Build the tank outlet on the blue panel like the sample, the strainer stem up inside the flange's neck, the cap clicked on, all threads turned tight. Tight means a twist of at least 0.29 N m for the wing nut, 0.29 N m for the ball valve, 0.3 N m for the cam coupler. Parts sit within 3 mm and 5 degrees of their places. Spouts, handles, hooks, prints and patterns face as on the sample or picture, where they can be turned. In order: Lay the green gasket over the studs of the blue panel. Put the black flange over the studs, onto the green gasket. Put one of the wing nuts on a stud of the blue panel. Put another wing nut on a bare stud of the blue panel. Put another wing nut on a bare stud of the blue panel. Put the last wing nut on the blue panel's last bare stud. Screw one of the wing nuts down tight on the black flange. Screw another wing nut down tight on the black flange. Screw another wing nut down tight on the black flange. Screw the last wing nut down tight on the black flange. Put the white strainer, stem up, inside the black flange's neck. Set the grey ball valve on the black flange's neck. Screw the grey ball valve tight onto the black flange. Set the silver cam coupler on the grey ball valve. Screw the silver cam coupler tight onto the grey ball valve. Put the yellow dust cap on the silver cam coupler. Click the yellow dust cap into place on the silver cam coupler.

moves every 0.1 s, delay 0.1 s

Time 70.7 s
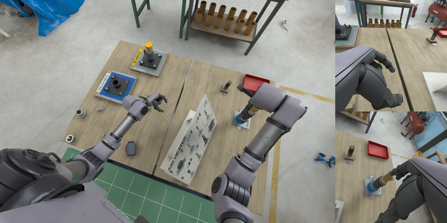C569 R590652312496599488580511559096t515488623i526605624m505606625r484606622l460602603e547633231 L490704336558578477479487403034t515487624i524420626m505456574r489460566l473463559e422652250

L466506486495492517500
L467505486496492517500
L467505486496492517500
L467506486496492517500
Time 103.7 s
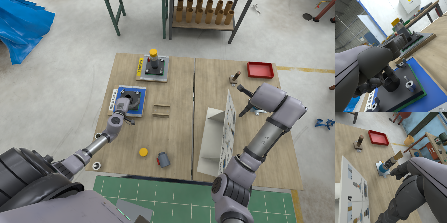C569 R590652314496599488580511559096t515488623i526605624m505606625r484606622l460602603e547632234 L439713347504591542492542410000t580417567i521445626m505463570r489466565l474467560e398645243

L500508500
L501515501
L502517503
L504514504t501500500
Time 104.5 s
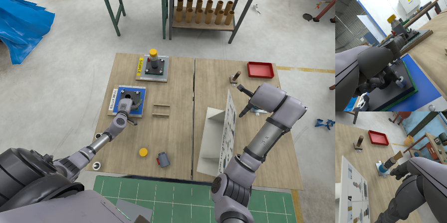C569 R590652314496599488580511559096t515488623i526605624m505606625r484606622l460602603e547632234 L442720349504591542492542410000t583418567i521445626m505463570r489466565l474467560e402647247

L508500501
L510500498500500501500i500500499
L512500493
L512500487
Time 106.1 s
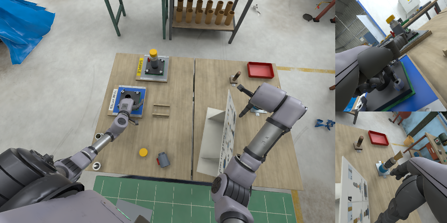C569 R590652314496599488580511559096t515488623i526605624m505606625r484606622l460602603e547632234 L444720350504591542492542410000t583418567i521444626m505463570r489466565l474467560e404647247

L508500482i500502500
L499501479t499500500i499507498
L489500483i499508498
L483500491t499500500
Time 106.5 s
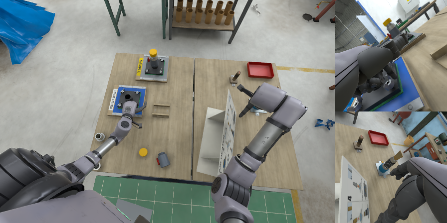C569 R590652314496599488580511559096t515488623i526605624m505606625r484606622l460602603e547632234 L448720344503591542492542410000t583418567i521441627m505463570r489466565l474467560e406648242

L479500501t498500500i499508498
L475500510i499510497
L475500518
L478501522t499500500
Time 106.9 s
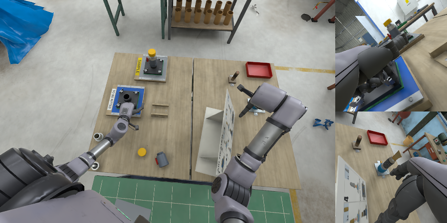C569 R591651314496599487580510559096t515488623i526605624m505606625r484606622l460602603e546632234 L446720343507591542491542410000t581418567i521444626m505463570r489466565l474467560e401646242

L485501520t502500500
L496501513
L519501500
L523501491
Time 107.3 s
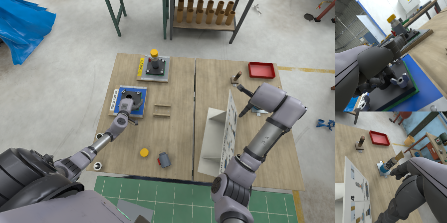C569 R587654316495599488580511559096t515488623i526605624m505606625r484606622l460602603e545634235 L440721350503591542492542410000t582418567i521450624m505463570r489466565l474467560e402648247

L509500484
L499500480
L491500482
L484500488
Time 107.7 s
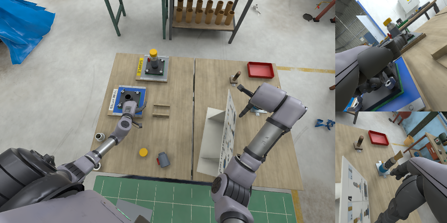C569 R590652314496599488580511559096t515488623i526605624m505606625r484606622l460602603e547632234 L448720344503591542492542410000t582418567i521447625m505463570r489466565l474467560e406648242

L479500498
L476500509
L484500518
L496500522
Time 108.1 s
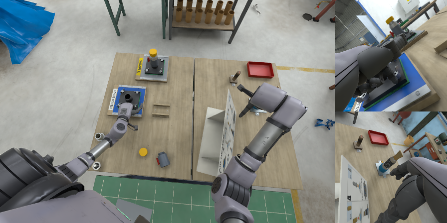C569 R590652314496599488580511559096t515488623i526605624m505606625r484606622l460602603e547632234 L441720342503591542492542410000t582418567i521452623m505463570r489466565l474467560e400646242

L509500520
L515499514
L513500507
hold
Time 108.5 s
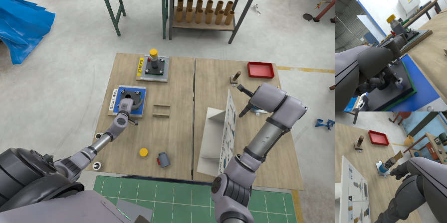C569 R590652314496599488580511559096t515488623i526605624m505606625r484606622l460602603e547632234 L443720350503591542492542410000t582418567i521452623m505463570r489466565l474467560e403647247

hold
hold
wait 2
L506500497
L511500495
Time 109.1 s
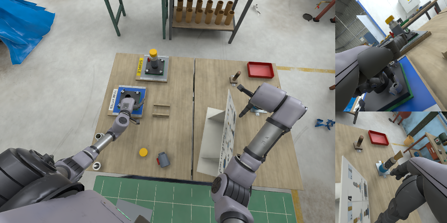C569 R590652314496599488580511559096t515488623i526605624m505606625r484606622l460602603e547632234 L444720350503591542492542410000t582418567i521450624m505463570r489466565l474467560e405648248

L512500492
L509499491
L504500493
L502500496
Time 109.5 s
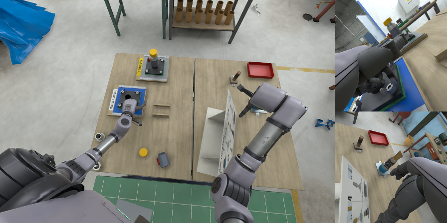C569 R590652314496599488580511559096t515488623i526605624m505606625r484606622l460602603e547632234 L448720348503591542492542410000t582418567i521449624m505463570r489466565l474467560e407649245

hold
hold
L500501494
L500501489
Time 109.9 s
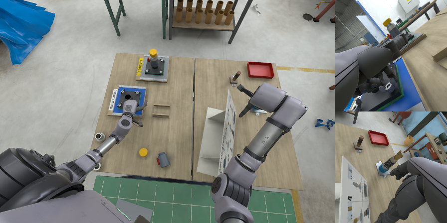C569 R590652314496599488580511559096t515488623i526605624m505606625r484606622l460602603e547632234 L448720347503591542492542410000t582418567i521449625m505463570r489466565l474467560e407649244

L497501487t499500500
L495501488
L496500492t499500500
L498500496t498500500
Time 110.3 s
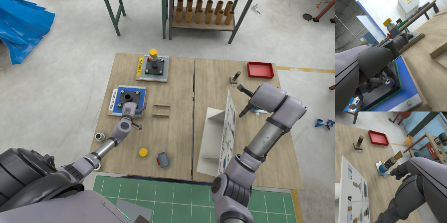C569 R590652314496599488580511559096t515488623i526605624m505606625r484606622l460602603e547632234 L447720343503591542492542410000t582418567i521447625m505463570r489466565l474467560e406648241

Lt499500500
Lt499500500
L499500499t502501500
L495499496
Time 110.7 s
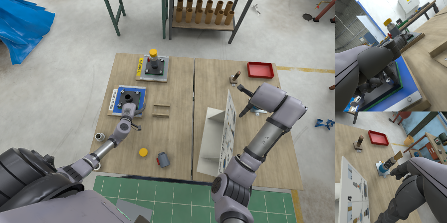C569 R590652314496599488580511559096t515488623i526605624m505606625r484606622l460602603e547632234 L447720342503591542492542410000t580418567i521447625m505463570r489466565l474467560e405648240

L491499494
L487499495t501500500
L487500499
L491500501
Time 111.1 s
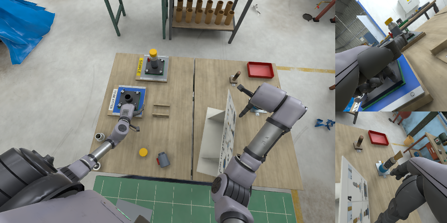C569 R590652314496599488580511559096t515488623i526605624m505606625r484606622l460602603e547632234 L444720340503591542492542410000t582418567i521448625m505463570r489466565l474467560e402647239

hold
hold
hold
L497500506
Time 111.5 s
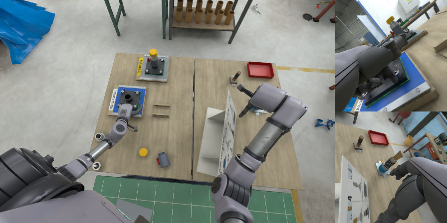C569 R590652314496599488580511559096t515488623i526605624m505606625r484606622l460602603e547632234 L442720340503591542492542410000t582418567i521450624m505463570r489466565l474467560e400646240

L493500511
L493500515
L495500514
hold
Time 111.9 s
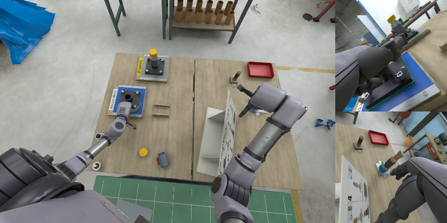C569 R590652314496599488580511559096t515488623i526605624m505606625r484606622l460602603e547632234 L440720344503591542492542410000t582418567i521452623m505463570r489466565l474467560e400646243

L499500504
hold
hold
hold
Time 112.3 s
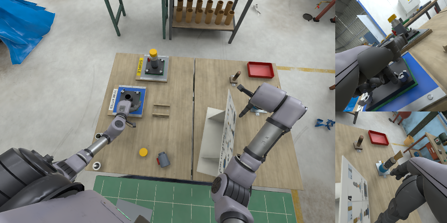C569 R590652314496599488580511559096t515488623i526605624m505606625r484606622l460602603e547632234 L439720346503591542492542410000t582418567i521452623m505463570r489466565l474467560e400646245

L504500507
L507500512
L511500513
L512500508
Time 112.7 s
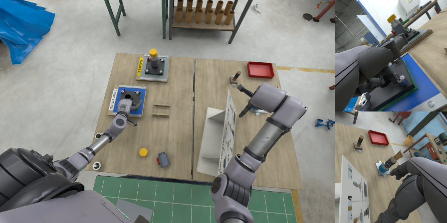C569 R590652314496599488580511559096t515488623i526605624m505606625r484606622l460602603e547632234 L441720349503591542492542410000t582418567i521452623m505463570r489466565l474467560e401646246

hold
L504500501
L501500500
L501500500
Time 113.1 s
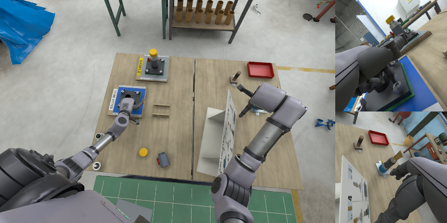C569 R590652314496599488580511559096t515488623i526605624m505606625r484606622l460602603e547632234 L444720350503591542492542410000t582418567i521451623m505463570r489466565l474467560e404647247

hold
L501500500
L506500499
L510500497
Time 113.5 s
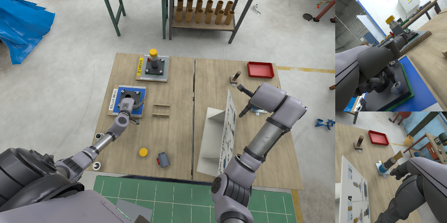C569 R590652314496599488580511559096t515488623i526605624m505606625r484606622l460602603e547632234 L444720350503591542492542410000t582418567i521451624m505463570r489466565l474467560e404647247

L512500494t499500500
L509500492
L505501493t498499500
Lt498499500
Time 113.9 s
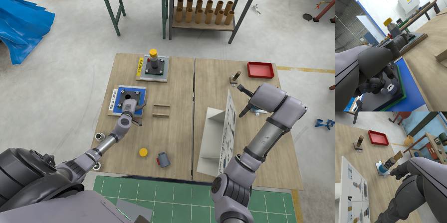C569 R590652314496599488580511559096t515488623i526605624m505606625r484606622l460602603e547632234 L448720348503591542492542410000t582418567i521449624m505463570r489466565l474467560e407648245

L501500499
hold
Lt502501500
L501500495t503501500
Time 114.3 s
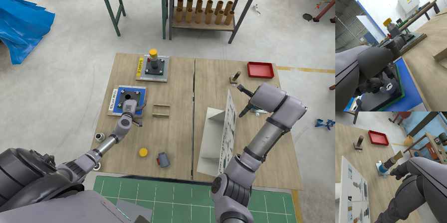C569 R590652314496599488580511559096t515488623i526605624m505606625r484606622l460602603e547632234 L448720347503591542492542410000t580417567i521449624m505463570r489466565l474467560e407649245

L501501490
L499501487
L497501488
L497500492
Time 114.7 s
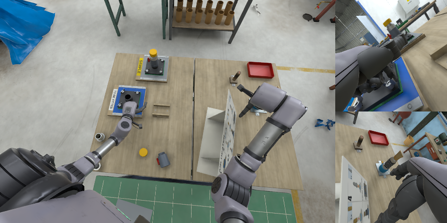C569 R590652314496599488580511559096t515488623i526605624m505606625r484606622l460602603e547632234 L448720344503591542492542410000t583418567i521447625m505463570r489466565l474467560e406648242

hold
hold
hold
L496501496
L492501493
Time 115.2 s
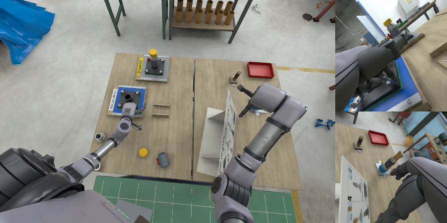C569 R590652314496599488580511559096t515488623i526605624m505606625r484606622l460602603e547632234 L447720342503591542492542410000t583418567i521447625m505463570r489466565l474467560e405648241

L488500493
L487500496
L491500500
L496500500
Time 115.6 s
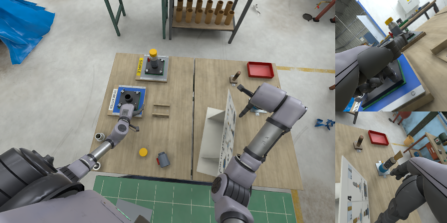C569 R590652314496599488580511559096t515488623i526605624m505606625r484606622l460602603e547632234 L444720340504591542492542410000t583418567i521448625m505463570r489466565l474467560e402646240

hold
hold
L495500505
L491499509
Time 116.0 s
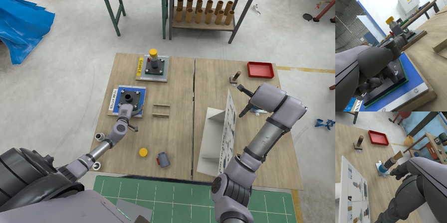C569 R590652314496599488580511559096t515488623i526605624m505606625r484606622l460602603e547632234 L443720340503591542492542410000t583418567i521450624m505463570r489466565l474467560e401646240

L490499513
L493500512
L497500508
L499500504
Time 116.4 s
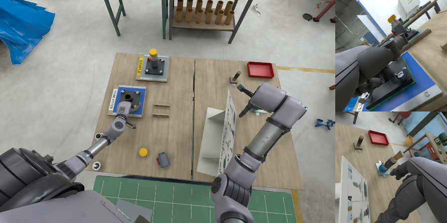C569 R590652314496599488580511559096t515488623i526605624m505606625r484606622l460602603e547632234 L440720345503591542492542410000t583418567i521452623m505463570r489466565l474467560e399646243

hold
hold
hold
L503501507
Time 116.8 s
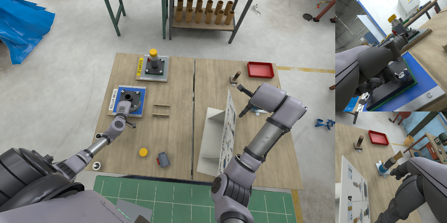C569 R590652314496599488580511559096t515488623i526605624m505606625r484606622l460602603e547632234 L439720345503591542492542410000t583418567i521452623m505463570r489466565l474467560e399646244

L505501513t499500500
L509501514
L510501510t498500500
L507501505t498499500
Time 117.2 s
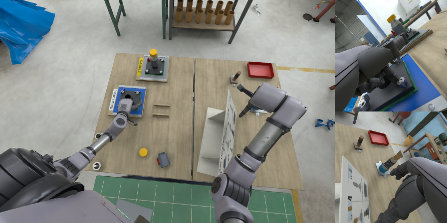C569 R590652314496599488580511559096t515488623i526605624m505606625r484606622l460602603e547632234 L442720349504591542492542410000t582418567i521452623m505463570r489466565l474467560e402647247

L503500502
hold
Lt502501500
hold
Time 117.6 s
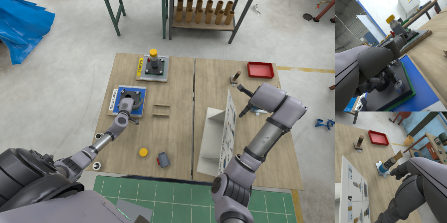C569 R590652314496599488580511559096t515488623i526605624m505606625r484606622l460602603e547632234 L443720350503591542492542410000t580417567i521451624m505463570r489466565l474467560e404647248

hold
hold
L501500500
hold
hold
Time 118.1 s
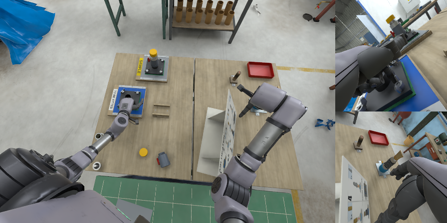C569 R590652314496599488580511559096t515488623i526605624m505606625r484606622l460602603e547632234 L443720350503591542492542410000t582418567i521451624m505463570r489466565l474467560e404647248

hold
L506501499
L511501498
L513501495
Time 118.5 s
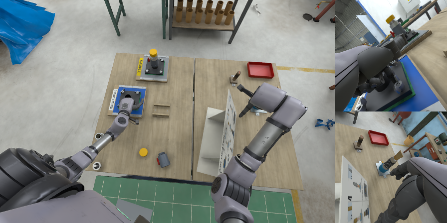C569 R590652314496599488580511559096t515488623i526605624m505606625r484606622l460602603e547632234 L444720350503591542492542410000t582418567i521450624m505463570r489466565l474467560e404647247

L511500493
L507500495
hold
hold
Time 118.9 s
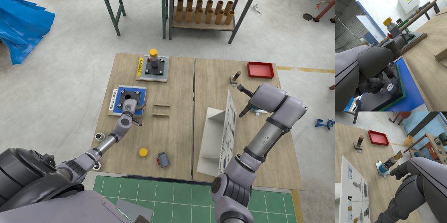C569 R590652314496599488580511559096t515488623i526605624m505606625r484606622l460602603e547632234 L448720348503591542492542410000t582418567i521449624m505463570r489466565l474467560e407649245

hold
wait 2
L501500494
L502499488
L501500485
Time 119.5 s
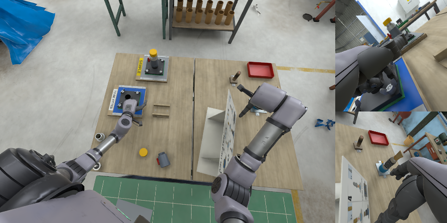C569 R590652315496599488580511559096t515488623i526605624m505606625r484606622l460602603e547632234 L448720348503591542492542410000t582418567i521449625m505463570r489466565l474467560e407649245

L499500487
L499500492
hold
hold
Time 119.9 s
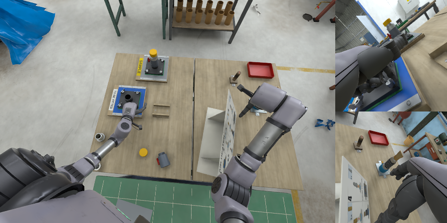C569 R590652314496599488580511559096t515488623i526605624m505606625r484606622l460602603e547632234 L448720343503591542492542410000t582418567i521447625m505463570r489466565l474467560e406648241

hold
L496499496
L493499493
L489500493
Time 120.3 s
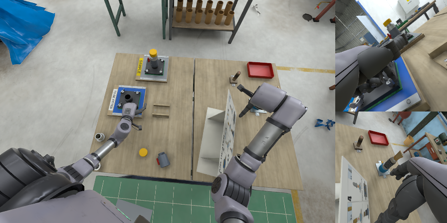C569 R590652314496599488580511559096t515488623i526605624m505606625r484606622l460602603e547632234 L447720342503591542492542410000t582418567i521448625m505463570r489466565l474467560e406648241

L488500496t499500500
L491500498
Lt498499500
Lt498499500
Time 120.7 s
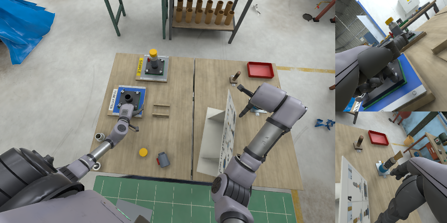C569 R590652314496599488580511559096t515488623i526605624m505606625r484606622l460602603e547632234 L444720340504591542492542410000t582418567i521448625m505463570r489466565l474467560e402646240

hold
hold
L495500502t502501500
L490500505t503501500
